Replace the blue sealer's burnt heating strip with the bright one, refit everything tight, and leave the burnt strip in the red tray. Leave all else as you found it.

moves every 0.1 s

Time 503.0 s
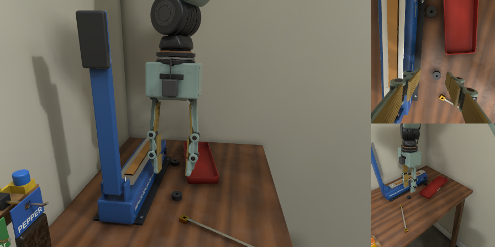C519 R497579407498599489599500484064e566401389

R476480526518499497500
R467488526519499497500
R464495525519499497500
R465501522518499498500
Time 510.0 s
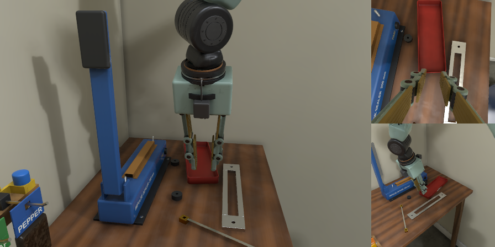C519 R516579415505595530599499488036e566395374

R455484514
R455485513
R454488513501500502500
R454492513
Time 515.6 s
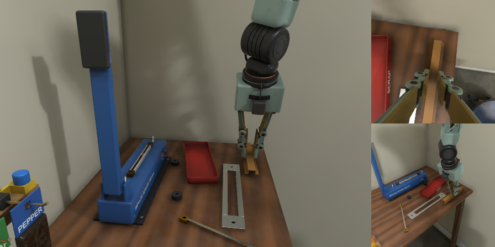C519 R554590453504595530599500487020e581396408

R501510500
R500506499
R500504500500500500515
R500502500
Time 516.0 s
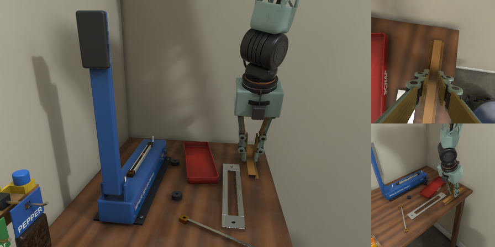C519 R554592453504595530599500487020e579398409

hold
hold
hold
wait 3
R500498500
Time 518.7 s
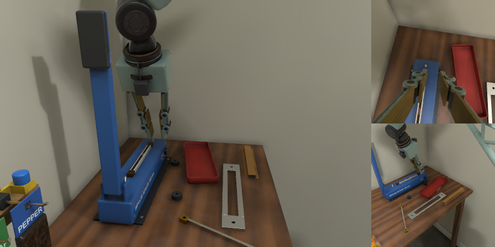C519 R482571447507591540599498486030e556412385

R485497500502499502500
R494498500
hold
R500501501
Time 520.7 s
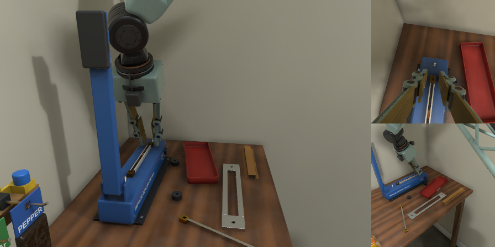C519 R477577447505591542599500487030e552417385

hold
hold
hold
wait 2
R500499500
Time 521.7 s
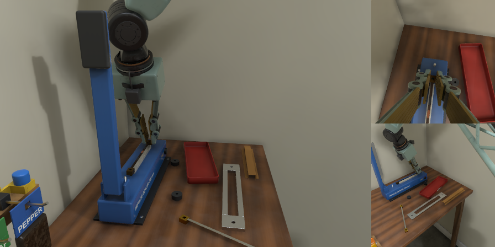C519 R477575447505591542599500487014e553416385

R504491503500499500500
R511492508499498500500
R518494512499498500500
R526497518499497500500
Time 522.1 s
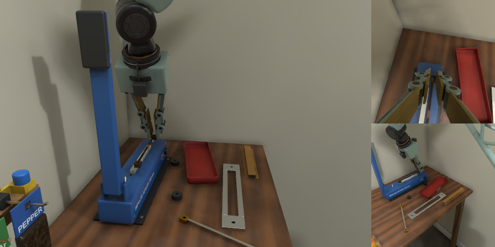C519 R482572450504591542599500489014e557412387

R532500522500496499500
R536506525500495499500
R537510525500495499500
R537514524500495500500
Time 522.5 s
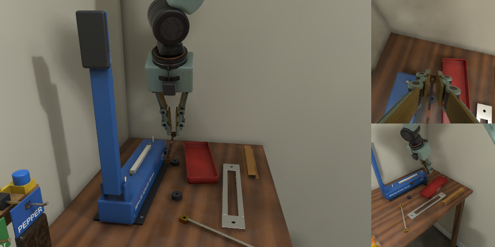C519 R497574461501591542600500497014e565406394

R536518522500495500500
R532519520500495499500
R526516516500496499500
R518511511500498499500
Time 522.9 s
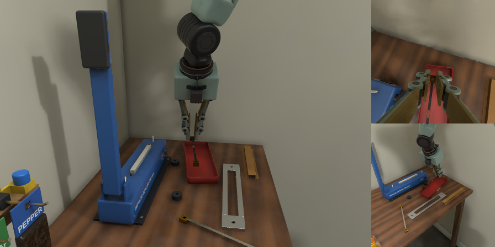C519 R511582470497591542600501505014e569406403

R511506507500499499500
R504502503
hold
R500500499
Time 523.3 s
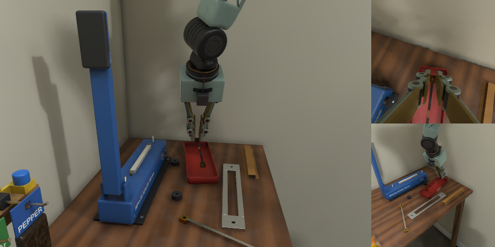C519 R514583471498591542600500506014e570406405

hold
hold
R500501500
R500504501
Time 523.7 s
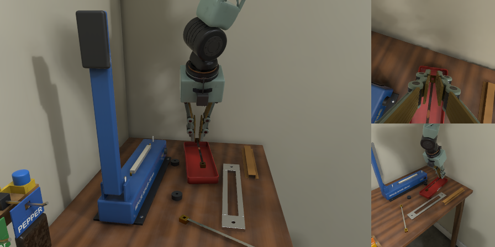C519 R514583471498591542600500506014e570406405

R500507501
R500509500
R499511500
R499512500
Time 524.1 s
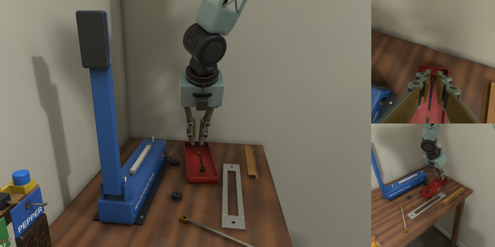C519 R514587472498591542600500506014e568409406

R500510500
R501507500500501501500
R500505500
R500503500500500500512
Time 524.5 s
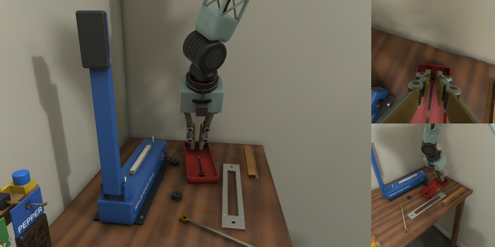C519 R514591472498591542600501505014e566412407

hold
hold
hold
hold
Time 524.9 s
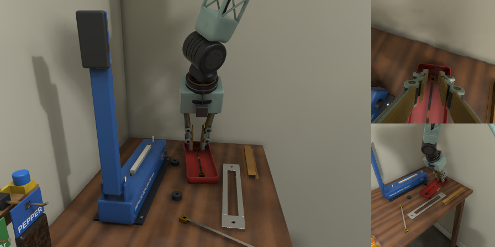C519 R514591472498591542600500505026e566412407

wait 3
R500497500
R500494500
R500489500
R500487499
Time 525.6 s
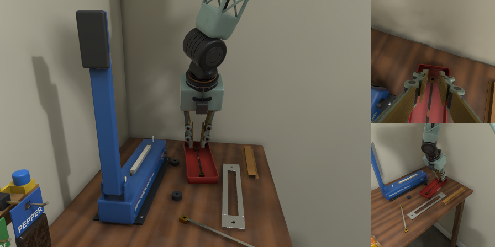C519 R514589472498591542600500505026e568410407

R500485495499499499500
R499484490499497498504
R498485480497494497500
R498489469495492496500
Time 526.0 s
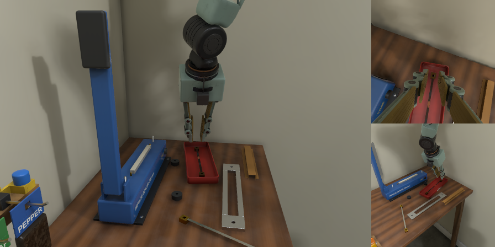C519 R513582467498592540599498510026e570404403

R497495459494489495500
R495498450493486494500
R494502446492485494500
R494505446492485494500
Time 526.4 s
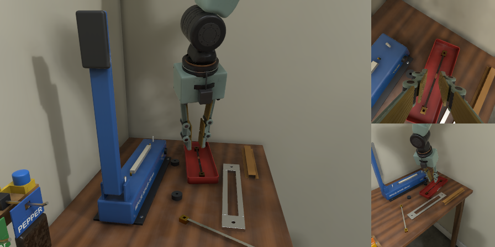C519 R511580449498594533596493527030e569400393

R494506448492485495500
R494506447491485495500
R495505447491485496500
R494506447491485496500
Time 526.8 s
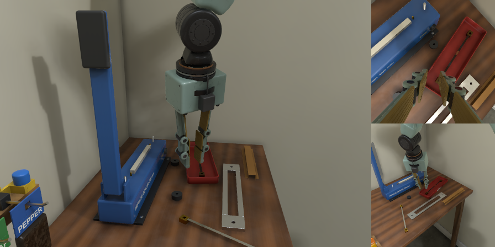C519 R509582423498597522585490552030e567398384

R495506447490485496500
R494506447490485497500
R494506447491485498500
R494506447491485498500
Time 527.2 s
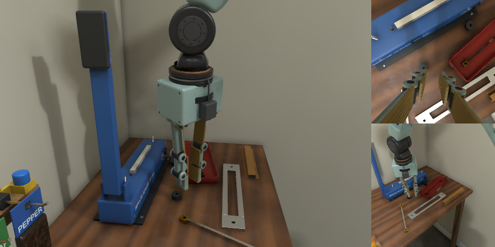C519 R506585400499599512570492571030e564398374

R495505453491486498500
R496504460492488499500
R497503471493492500500
R498503482495495500500
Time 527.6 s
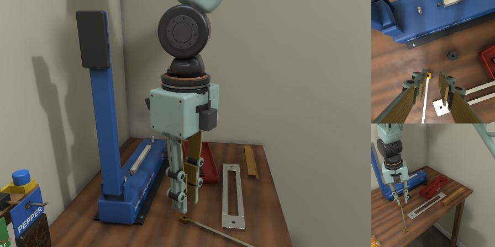C519 R504586384500600504557497582030e561399368

R499501493
R499501498
hold
R500500500
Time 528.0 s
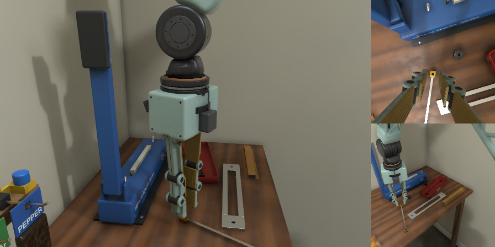C519 R504587380500600501555499584030e561399368

R500500500
R500502500
R500505500
R500508500
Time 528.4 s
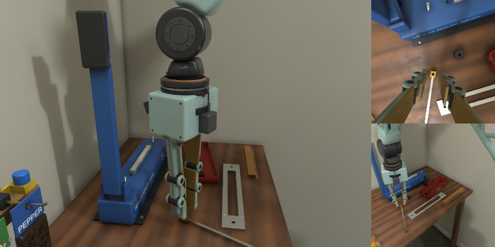C519 R504588380500600500555500584030e561400368

R500511500
R500512500
R500510500
R500506500
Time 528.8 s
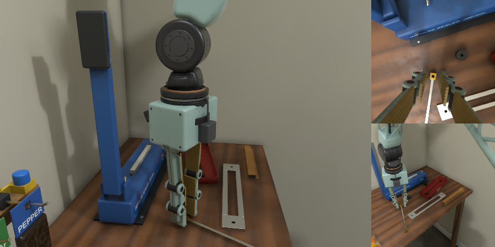C519 R504592380500600500555500584030e558403369

R500504500
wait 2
R500500500500500500477
hold
R500500500
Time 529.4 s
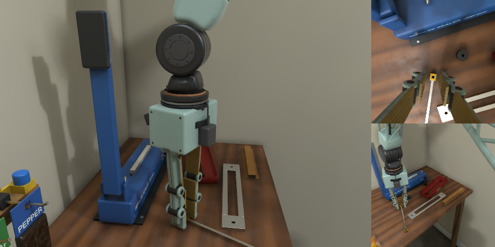C519 R504593380500600500555500584030e557404369

hold
hold
hold
hold
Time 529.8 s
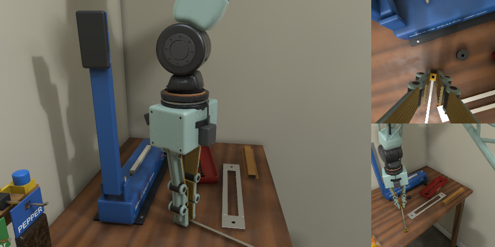C519 R504593380500600500555500584014e557404369

hold
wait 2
R500497500
R500493500
R500489500
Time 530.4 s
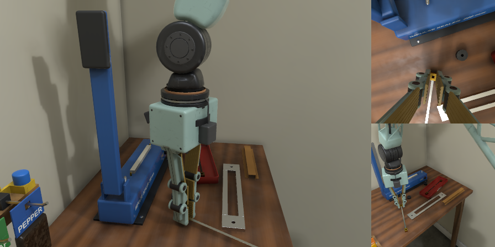C519 R504592380500600500555500584014e558403368

R500487501500501500500
R499486505500503500500
R496486511499505499500
R491486522499510499500
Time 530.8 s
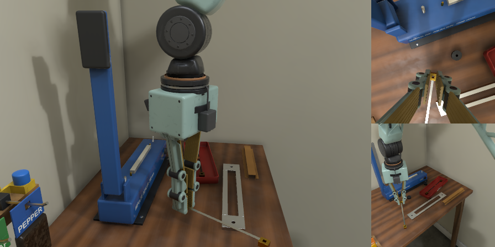C519 R503586383500600500559500581014e561399369

R487487533500515500500
R484487542500520500500
R482488547500522500500
R481488548501523500500
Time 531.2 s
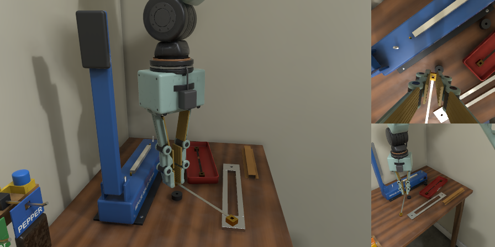C519 R497581397501600499576500564014e563401380

R482488547502522501500
R482488547502522501500
R482489547502522500500
R481490548501522500500
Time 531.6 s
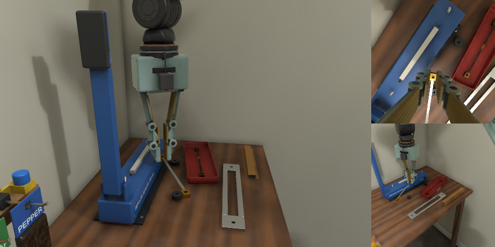C519 R488575421501600499595499531014e563405391

R481492548501522501500
R482494547502522501500
R483496543502520501500
R487500534502515501500
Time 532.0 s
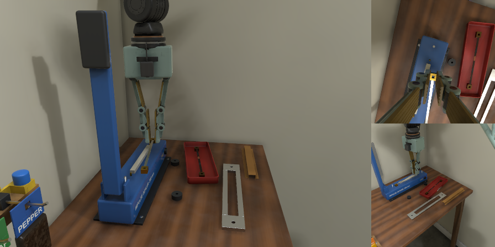C519 R481571439502600498600498501014e562414401

R491504523502510501500
R496507512502506501500
R498507504
R499506500
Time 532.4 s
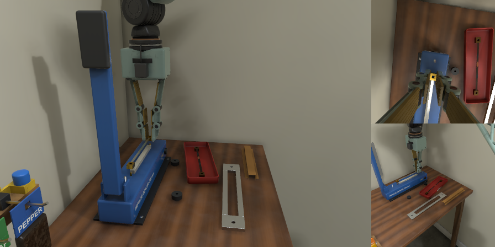C519 R478574448501600499599499487014e561418405

R500504499
hold
hold
hold
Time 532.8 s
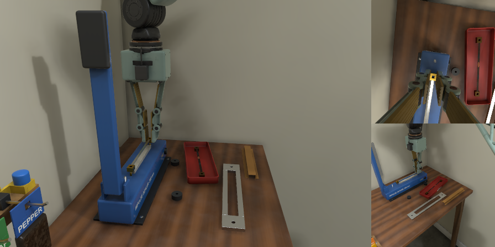C519 R478575448501600500599499487014e560418405

R500501500
R499503500499500501500
R499504500
R500505500
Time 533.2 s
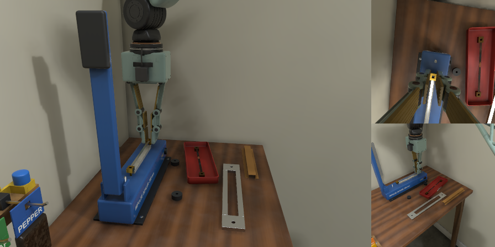C519 R477576448500600499599500487014e560419405

R500505499
R500505500
R500505500
R500505500
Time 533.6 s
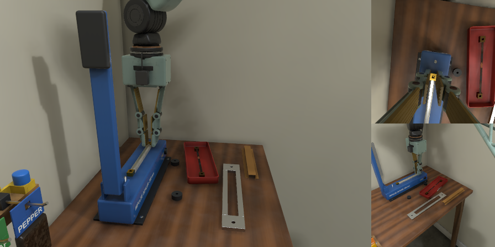C519 R477578448500600499599500487014e560420406

R500504500
R500500500
hold
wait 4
R500500500500500500516
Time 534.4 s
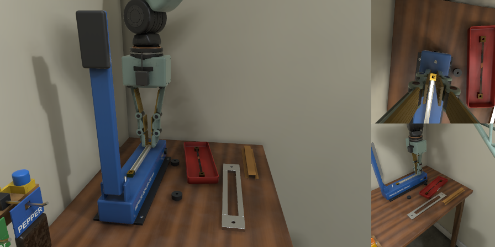C519 R477578448500600499599500487014e560420406

hold
hold
hold
hold
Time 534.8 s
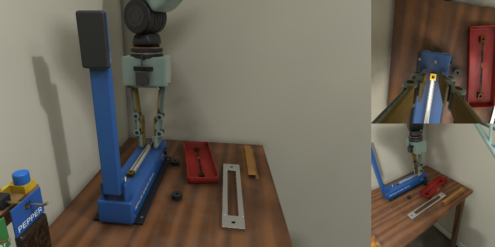C519 R478578448500600499599500487030e560420406

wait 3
R500498500
R500495500
R500491500
R501490500500500500506
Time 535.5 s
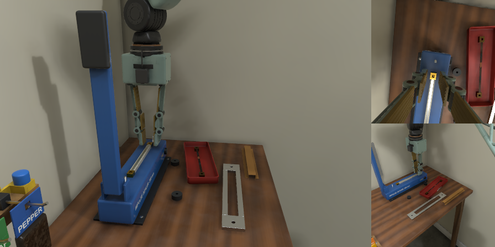C519 R477576448500600499599500487030e560419405

R508490500501500500500
R516492501502500499500
R527495501503501499500
R536501502504501499500
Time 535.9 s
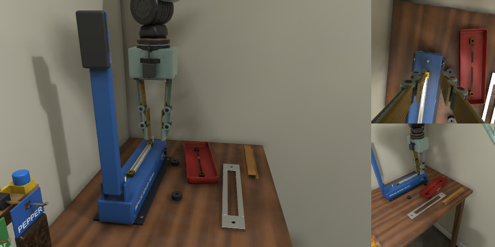C519 R484573448500600502599500487036e564412404

R543505503505500499500
R546506503506500498500
R549508503506500498500
R550509503506500498500
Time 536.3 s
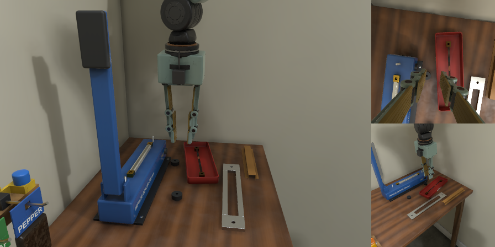C519 R504576449500599510599502487036e572402403

R550509503506500497500
R548509502506500497500
R548509502506500497500
R549510503506501497500
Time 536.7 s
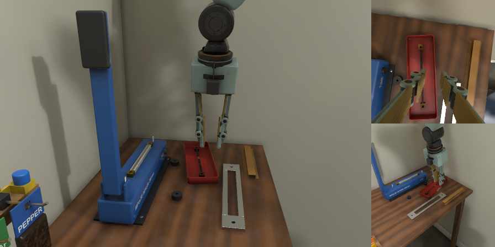C519 R526580451501598519599502487036e578396403

R546509503506501497500
R542507504505500497500
R539507503505500497500
R536508503505501497500
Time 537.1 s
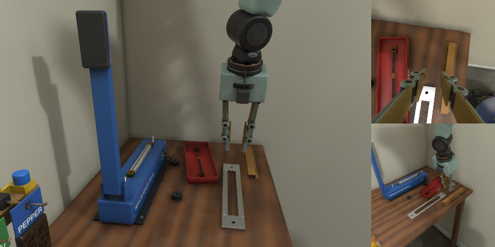C519 R543583452502597526599502487036e582393405

R528506502504501498500
R518504502503501498500
R510502501
R504502500
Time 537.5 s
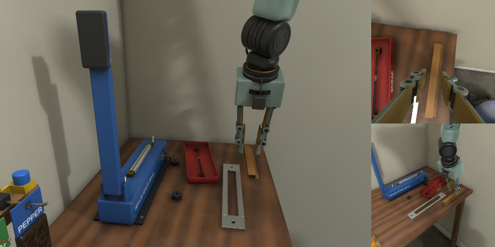C519 R554585452503595530599501487036e583393406

hold
hold
hold
R501502501
